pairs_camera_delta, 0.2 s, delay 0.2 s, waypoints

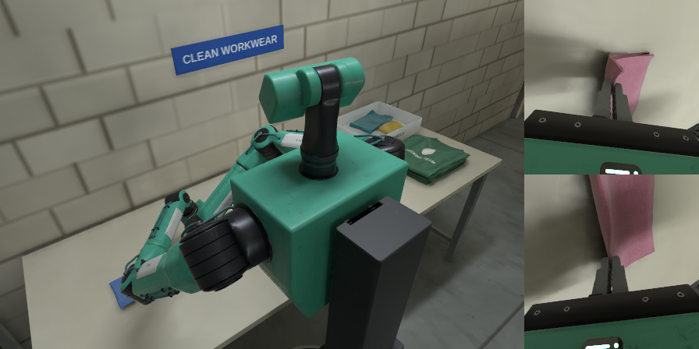R -120 292 1278, 44 54 72, 69 -71 11, 3. L -219 208 1408, 45 52 72, 68 -72 10, 4. Base. Camera 1025, -5 -81 -58

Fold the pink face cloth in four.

R: position x=-9 y=+16 z=+3 rotation rx=+2.0 ry=+0.8 rz=-2.2 grip=+1 | L: position x=-10 y=+17 z=+2 rotation rx=+2.1 ry=+1.2 rz=-1.9 grip=+1 | base forward=+0 left=+0 turn_left=+0.0
